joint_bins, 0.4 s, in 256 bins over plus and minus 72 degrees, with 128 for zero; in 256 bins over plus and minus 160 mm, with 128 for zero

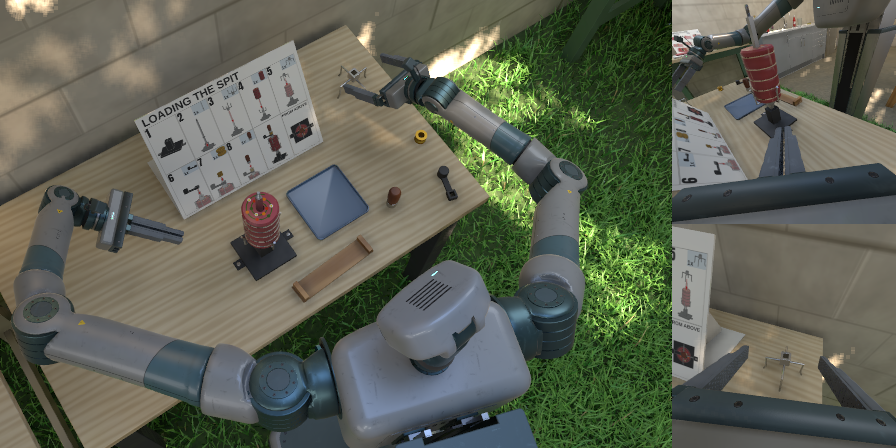R joints 56 37 -61 81 -128 35 12, 860 -183 843, 73 42 -53, 50 -87 0, 128. L joints 80 62 -106 72 -25 87 -117, 524 373 858, -30 -84 -46, -94 34 0, 4. Torso joints 654. Base. Camera -117 276 2338, 36 -16 -92, -27 -96 6

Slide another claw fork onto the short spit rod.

127 126 129 126 124 128 131 255 128 128 128 128 128 128 128 14 128 128 128 128
